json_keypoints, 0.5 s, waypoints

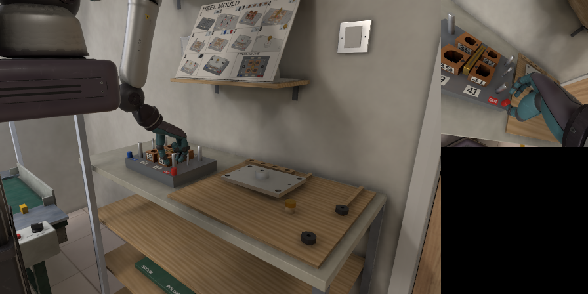R 368 188 91, 4 -2 -100, 100 2 4, 26, tips 15 26 124, 24 67 125, 6 67 125, -10 40 66, -21 39 60. Base. Camera -9 -557 380, 58 76 -29, 80 -60 -1
{"arm": {"points": [363.3, 189.6, 210.6, 345.7, 187.0, 89.8, 391.3, 188.1, 91.7], "thumb": [15.2, 26.4, 124.0], "index": [24.2, 67.1, 124.8], "middle": [6.0, 67.0, 125.2], "ring": [-9.7, 39.9, 65.7], "little": [-21.0, 38.7, 59.8]}, "base": [0.0, 0.0, 0.000]}

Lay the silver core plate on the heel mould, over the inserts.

{"arm": {"points": [471.6, 109.7, 220.4, 442.4, 90.2, 99.6, 506.1, 131.0, 101.3], "thumb": [15.2, 11.4, 124.0], "index": [24.2, 82.1, 124.8], "middle": [6.0, 82.0, 125.2], "ring": [-9.7, 39.9, 65.6], "little": [-21.1, 39.1, 59.5]}, "base": [-0.1, -0.2, 0.000]}
